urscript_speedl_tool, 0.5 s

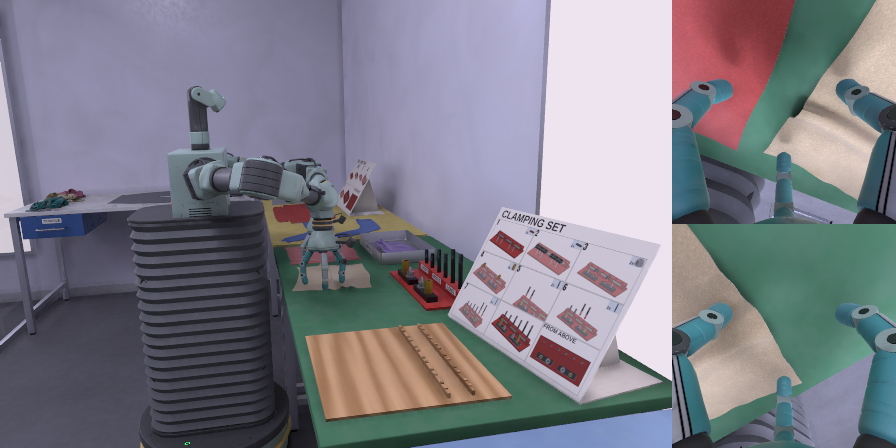R -49 453 1372, 0 99 -13, -83 -7 -56, 105, tips 0 -61 147, 52 30 147, -53 30 147. L -65 452 1640, -2 99 12, 90 7 -43, 105, tips 0 61 147, 52 -30 147, -52 -30 147. Base. Camera 486, -1 20 98, 100 3 0

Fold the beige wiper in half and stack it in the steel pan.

speedl(in_tool([0.006, -0.002, 0.003, -0.02, -0.02, 0.00]), a=5) # right
rq_move(47) # right
set_thumb([0.000, -0.008, 0.000]) # right
set_index([0.007, 0.003, 0.000]) # right
set_middle([-0.008, 0.004, 0.000]) # right
speedl(in_tool([0.005, 0.004, 0.002, 0.01, -0.01, 0.02]), a=5) # left
rq_move(48) # left
set_thumb([0.000, 0.008, 0.000]) # left
set_index([0.010, -0.005, 0.000]) # left
set_middle([-0.008, -0.004, 0.000]) # left
set_base([0.000, 0.000, 0.000])
